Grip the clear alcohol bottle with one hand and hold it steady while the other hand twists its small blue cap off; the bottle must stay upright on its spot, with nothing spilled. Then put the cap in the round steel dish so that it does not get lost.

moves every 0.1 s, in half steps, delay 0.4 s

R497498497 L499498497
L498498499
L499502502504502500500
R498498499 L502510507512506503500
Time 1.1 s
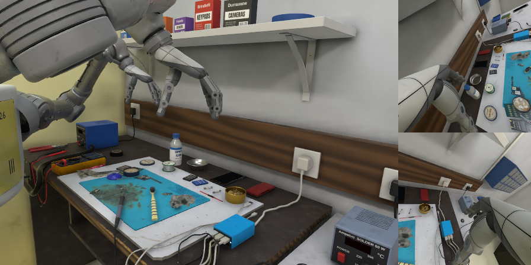C513 R496521408500600500600500499103t509490633i525612635m507613635r489613631e464487322 L444530531499600500400499501104t509510633i525388635m506387635r489387631e360542551

L504520512519512506500
L508528518527516508500
L508536524532522511500
L507542531540528514500e489488500
L507548537547534517500e487484499
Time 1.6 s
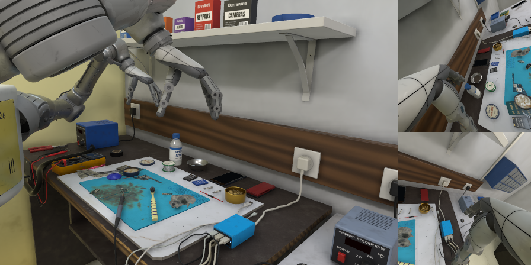C513 R496521408500600500600500499103t509490633i525612635m507613635r489613631e464486322 L445534534497599510400496506104t509510633i525388635m506387635r489387631e360541551

L508552540552540521500
L506554543556546527500
L504558545561552531500
L500558543563558536500
Re501502503 L499556540565564543500e492482499
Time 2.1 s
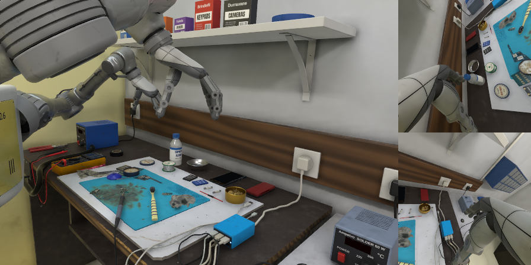C513 R496521408500600500600500499103t509490633i525612635m507613635r489613631e464486322 L448546546491586550408474530104t509510633i525388635m506387635r489387631e358538551

L498556538564570549500e494482500
Re503504503 L499556530564576555500e492482499
L498556521563580559500e492482499
L498556510561584563500e490480498
L497554503562586566500e486480499
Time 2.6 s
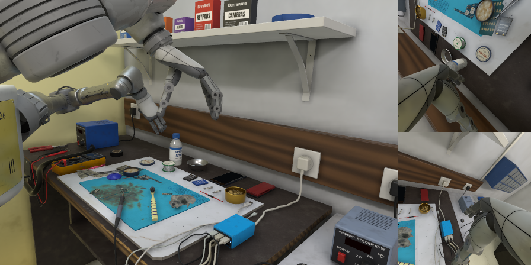C513 R496521408500600500600500499103t509490633i525612635m507613635r489613631e464487322 L449558558504549587444429543104t509510633i525388635m506387635r489387631e355534551

L498542499566582563500e488480497
L503524493567578553500e484482496
L514500486568574546500e484492498
L523482481567570542500e487502495
L524476473567564542500e488504497
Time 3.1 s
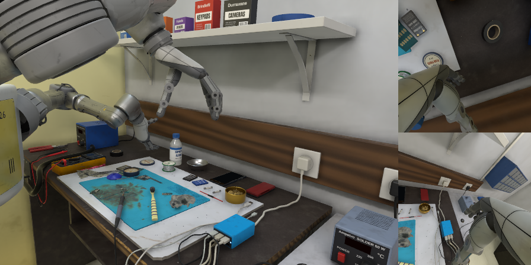C513 R496521408500600500600500499103t509490633i525612635m507613635r489613631e464487322 L452572561560511579522402497104t509510633i525388635m506387635r489387631e352529550

L520480467568558540500e488506497
L515484461566552539500e490508498
L510490459561546535500e491508496
L505494459557540531500e493502497
L500498461552534527500e493502497
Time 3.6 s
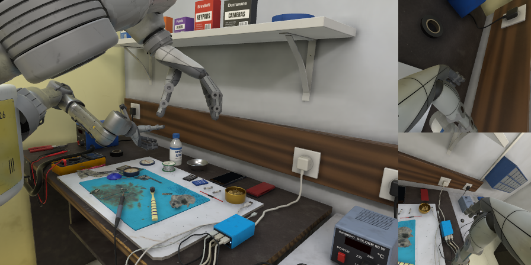C513 R496521408500600500600500499103t509490633i525612635m507613635r489613631e464487322 L459569552593506537532438428104t509510633i525388635m506387635r489387631e348529549

L499498465544528524500e493504497
L497500469538522519500e494504500
L497500475529518514500e496500499
L497502481520512510500e498502499
L498498488512508507500e499502497
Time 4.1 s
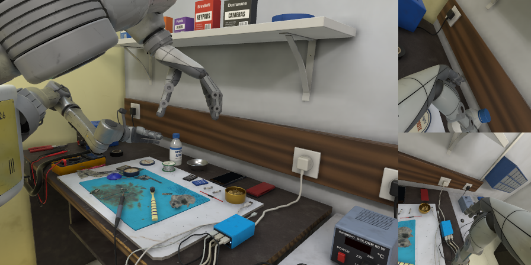C513 R496521408500600500600500499103t509490633i525612635m507613635r489613631e464487322 L460569543597520514517482403104t509510633i525388635m506387635r489387631e346529548

Le501502498
hold
hold
hold
hold
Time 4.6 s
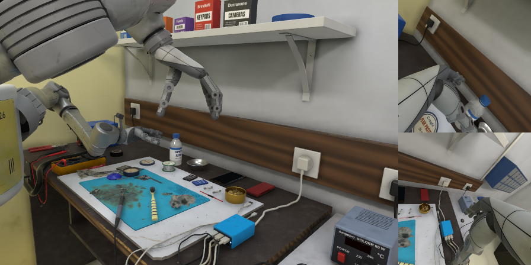C513 R496521408500600500600500499103t509490633i525612635m507613635r489613631e464487322 L460570538596527508508500400104t509510633i525388635m506387635r489387631e345530548

L496494499
hold
L497496497
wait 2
L513510499t500498500i500502500m500502500r500502500
L530524499t501495501i500505501m500505500r500505500
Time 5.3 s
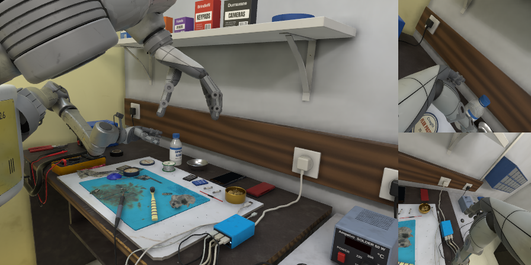C513 R496521408500600500600500499103t509490633i525612635m507613635r489613631e464487322 L460569538596526508508500400104t509510633i525388635m506387635r489387631e344530548

L549534500t501492500i500508500m500509500r500508500e590486518
L559538502t502491500i500509500m500510500r500510500e607476517
L558530506t502490500i500510500m500511500r500511500e584496512
R497498497 L550522505t502490500i500510500m500511500r500511500e546530508
L536514501t502489500i500511500m500511500r500511500e525542503
L524508499t502489500i500511500m500511500r500511500
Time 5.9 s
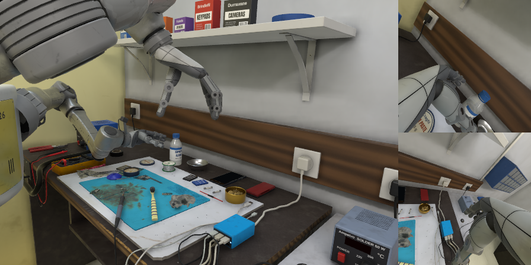C513 R496521408500600500600500499103t509490633i525612635m507613635r489613631e464487322 L467575539596526508508500400093t510503634i525395636m506394635r489393631e360528551

L512502498t502489500i500511500m500511500r500511500
Lt502489500i500511500m500511500r500511500
Lt502490501i500511500m500511500r500511500
Lt501491501i500511500m500499500r500511500
Lt500495499i500502499m500500499r500501500
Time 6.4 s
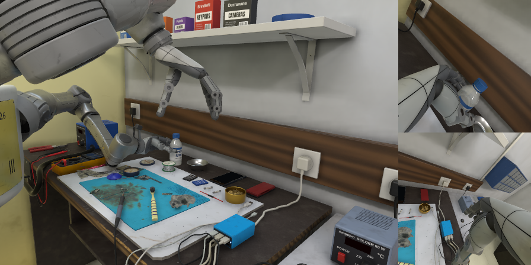C513 R496521408500600500600500499103t509490633i525612635m507613635r489613631e464487322 L478580540596526508508500400060t512487634i525411636m506411635r489411631e368535552

Lt501480496i499507498m500503499r500502499
Lt503467491i499513496m500509498r500505499
Rr500499500 Lt503467491i498517496m500509498r500505499
Rr499479500 Lt503466490i498521495m500512497
Ri501500500r499445485 Lt503466490m500513497r500506499
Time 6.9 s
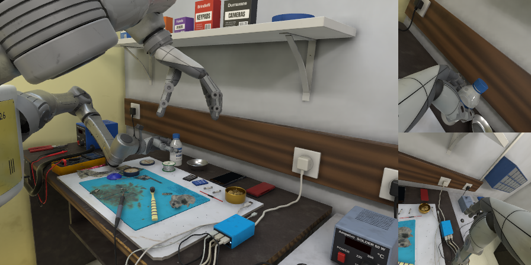C513 R496521408500600500600500499103t509490633i525612635m507613635r489613631e464487322 L478580540596526508508500400046t513481634i525420635m506418635r489419632e368534552

Rr500436458 L498498499t503467490
Rr501454443 Lt503466490
Rr502483456 Lt503466490m499511497
Lt503466490
Rr501500494 Lt503466490
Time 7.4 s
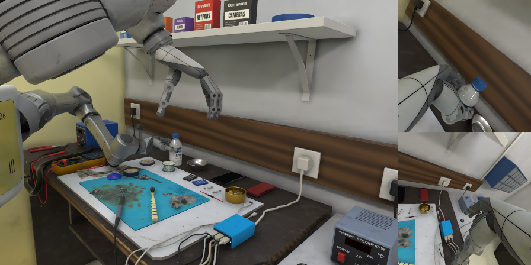C513 R496521408500600500600500499103t509490633i525612635m507613635r487574626e464487322 L478580540596526508508500400043t514479634i524421635m507419635r489419632e368534552

R497500497500502500500t501504501i500498501m500498500r500500498 L497494497t503466490m500511497
R497502497500514500500t501507501i500494501m500495500 L494482493t503466490
R493506495500530500500t502510500i500491500m500492500e491474522 L489464489t503466490
R490512492500550500500t502510500i500492499m500490500e480446535 L487444478t502466490e527414496
R490514487501566498500t502510500m500489500e470430548 L491432464t502467490i499518496r500506499e542392491
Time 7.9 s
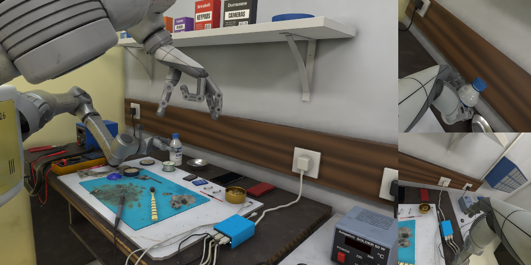C513 R496522408500600500600500499103t509491633i526612635m507612635r490543572e464487322 L478580540596526508508500400043t514479634i524421635m506420635r488419632e368534552

R489518485500578500500t502510500i500495499m500489500e463426565 L508436441500508500500t502467490
R489522485500588500500t501505500i500494500m500489500e460430579 L527450420500518500500t502467490
R490522487498592499500t501504500i500494500m500495500e459440587 L542470409501522498500t502467490
R489520489498594499500t500503500i500494500m500496500e460454590 L551486404499524497500t502467490e531620508
R492520488498594499500t500502500i500498500e465468589 L554496397499526497500t502467490e558598499
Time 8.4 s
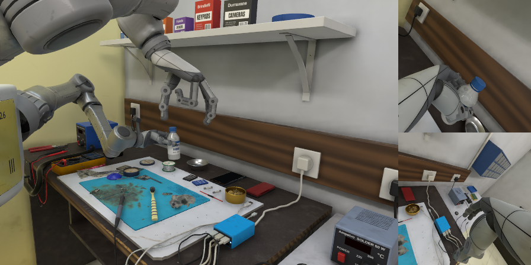C513 R494526406500600501588501453076t511506634i526600635m506598635r489543572e459474332 L477567532596527506506500400042t514479634i525422635m506420635r488419632e374516551

R494518487500592500500t500511499i500494500m500494499r500500498e469478584 L551496393500526500500t502467490e576562493
R494516487500594500500t500501500i500499500m500499500r500500499e481494576 L548496390500526500500t502467490e582546489
R496514490500594500500t500499500i500498500m500501500e504522555 L545496393500526500500t502467490e586526484
R497514492500592500500r500500501e526542532 L538498393500526500500t501467490e589508482
R498516493502592501500e538552513 L535498389500526500500t501467490e591498478
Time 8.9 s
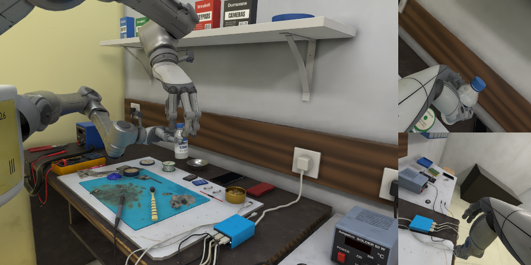C513 R492531404500600500532500405065t512511634i526593635m506591635r489543572e449462353 L488564510596526489488500401042t514479634i525422635m506420635r488419632e385539551

R500514494501592503500e538550502 L532498388500526500500t501467490e592494474
R500512496501592503500 L525498387500526500500t501467490e589494471
R501512498500592500500 L520498390500526500500t501467490m500511497e584496467
R503510499500592500500e536544463 L516498388500526500500t501467490e584496462
R505508498502594501500e532534452 L513498387502526501500t501467490e584496456
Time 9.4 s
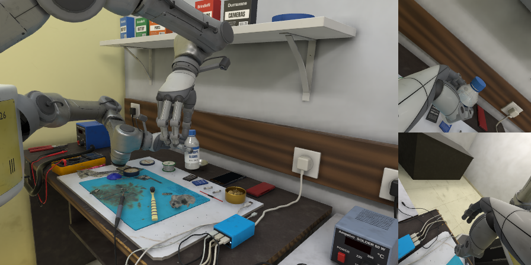C513 R492535402501600500449500414063t512511634i526591635m506591635r489543571e453470360 L499564481591526469468500405042t514479634i525422635m506420635r488419632e409543546

R508508497504594501500e521520446 L509498385502526501500t501467490e581498453
R507506498502594501500e509506444 L502498387500526500500t501467490e576498448
R507504503502594501500e509504433 L497498389500524500500t501467490e573498445
R509500506503594499500e507502423 L492496389500524500500t501467490e571498440
R513500505504592500500e496492423 L491498391500524500500t501467490e570488437
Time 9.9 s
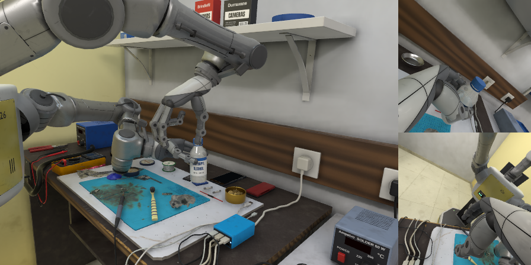C513 R494537402500600499402500480063t512511634i526591635m506591635r489543571e460476351 L504565452582526450448500415042t514479634i525422635m507420635r488419632e431543534

R511498504504584500500 L490498401500520500500t501467490r501506499e566474436
R509498504503578499500e486484438 L489498414500518500500t501467490e561460438
R507498505503564499500e491494442 L489498429502516501500t500467490e551458447
R505500504503554499500e490496455 L491498442502512501500t500467490e537464455
R503498503503538499500 L494496457500508500500t500467490e527474464
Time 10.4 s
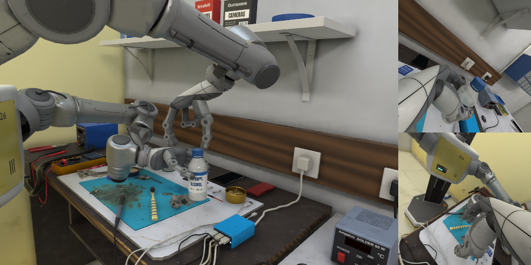C513 R498538404499600499420500560063t512511634i526591635m506591635r489543571e458473334 L503565423570526433431500427042t514479634i525422635m507420635r488419632e450541518

R500498500501526498500e492494482 L495498470500506500500t500467490e518480475
R500498500501514498500 L497498486t500467490e509488488
Lt500467490e503494497
Re502502501 L498496499t500467490
L496496499500502500500t500467490
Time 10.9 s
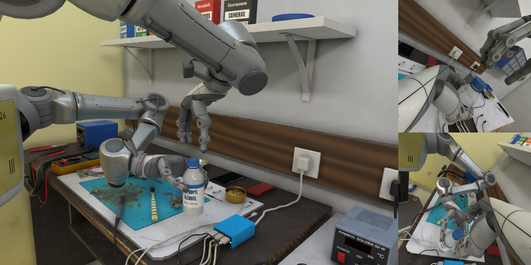C513 R500538405499600499460500592063t512511634i526591635m506591635r489543571e455469324 L501564406562525426424500435042t514479634i525422635m507420635r489419632e460533507

Lt500467490
Lt500467490
Lt500467490
Lt500467490
R494496498 L498498499t500467490
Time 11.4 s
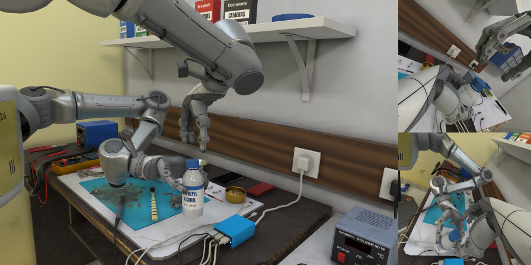C513 R500538405499600500462500592063t512511634i526591635m506591635r489543571e454469324 L501565406561526425423500436042t514479634i525422635m507420635r489419632e460532506

Lt500467490
Lt500467490
Lt500467490
Lt500467490
Lt500467490
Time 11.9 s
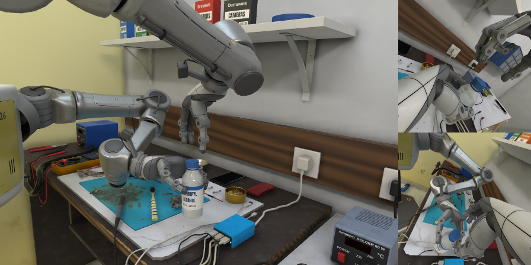C513 R500538405499600500462500592063t512511634i526591635m506591635r489543571e454469323 L501565406561526425423500436042t514479634i525422635m507420635r489419632e460532507

R496506500t501504500i500496500m500497500 Lt500467490
R494522504t501508500i500493500m500493500 Lt500467490
R494536504t502510500i500490500m500490500 Lt500467490
R497542503t502511500i500489500m500489500 Lt500467490
R497538501t502510500i500489500m500489500 Lt500467490
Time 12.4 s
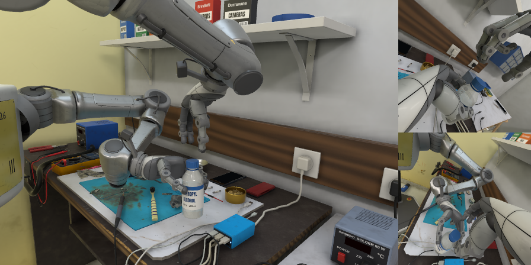C513 R500538405499600500462500592063t512511634i526590635m506591635r489543571e454469323 L501565406561526425423500436042t514479634i525422635m507420635r489419632e460532507

R498528499t500501500i500499500m500499500 Lt500467490
R496518499t501511498i499494499m500494498r500500498 Lt500467490
Rt500499500i500498500m500498500r500500499 Lt500467490
Rt500502500i500496500m500496500r500500501 Lt500467490
Rt500505499i500499500m500499500r500500501 Lt500467490r500506498
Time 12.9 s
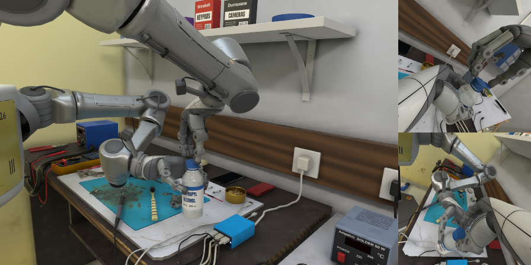C513 R499548406499600500462500592034t514526634i526575635m506576635r489543571e457473324 L501565406561526425423500436042t514479634i525422635m507420635r489419632e460532507

Rt502521495i499491498m500491497r500501497 Lt500467490
Rt503530490i498486496m500487495r500500497 Lt500467490
Rt502524492i499489496m500490496r500500497 Lt500467490m499512497
Rt501519494i499490497m500492497r500500497 Lt499467490r500505499
R496498500t501518495m500492498 Lt499467490
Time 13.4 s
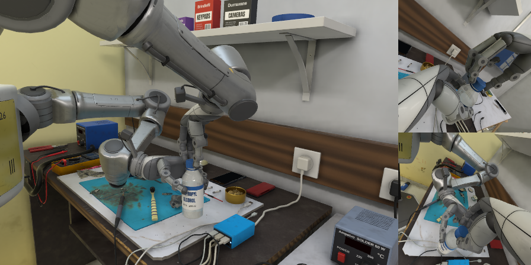C513 R499549406499600500462500592027t515529633i525572635m506573634r489543571e457474323 L501565406561526425423500437042t514479634i525422635m507420635r489419631e460532507

R493498502t501517495i499491498m500493498r500500497 Lt499467490
Rt501515496i499493499m500494499r500501497 Lt499467490i499517496
Rt500513497i499494499m500495499 Lt499467490
Rt500510497i499496499m500497499r500501497 Lt499467490
Rt500507498i499497499m500498499r500501497 Lt499467490
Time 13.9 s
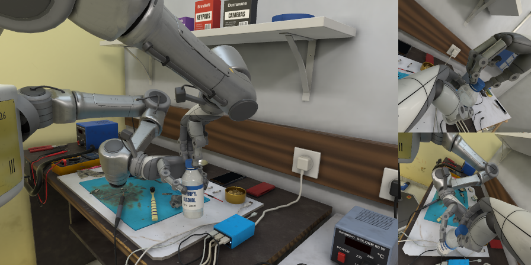C513 R499549406499600500462500592022t516532633i526570634m507570634r489544566e457474323 L501565406561525425423500437042t514479634i525422635m506420636r489420631e460532507

Rt501515496i499493498m500494498r500501498 Lt499467490
R498498499501502498500t502526490i498488496m499489495 Lt499467490m500512496
Rt503530488i498486495m499487494 Lt499467490
Rt503531488i498484495m499486494 Lt499467490
Rt503530488r500501499 Lt499467490
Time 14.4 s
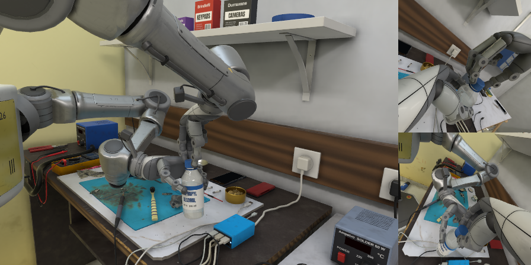C513 R499549406499600500462500592023t515531633i525570635m507571635r489545561e457473323 L501565406561525425423500436042t514479634i525422635m506420636r489420631e460532507

Rt503530488 Lt499467490
Rt503531488m500487495 Lt499467490
Rt503531488 Lt499467490
Rt503531488 Lt499467490
Rt503531488 Lt499467490
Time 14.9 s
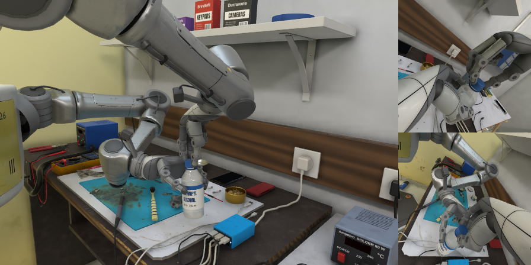C513 R499549406500600500462500593020t516533633i526570635m506569634r489546561e457473323 L501565406561525425423500437042t514479634i525422635m507420636r489420631e460532507

Rt503531488 Lt499467490
R497498497t503531488 Lt499467490
R500498496t503530488 Lt499467490
R501498492t503530488 Lt499467490
R501498492t503530488 Lt499467490
